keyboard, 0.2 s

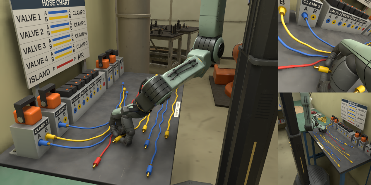R -71 465 658, -15 98 -10, -59 -1 81, 10, tips 22 36 128, 23 78 130, 8 52 89, -14 49 80. Base. Camera 462, 0 39 92, 100 0 0

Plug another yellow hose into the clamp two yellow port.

> x5 index 0 -1 0
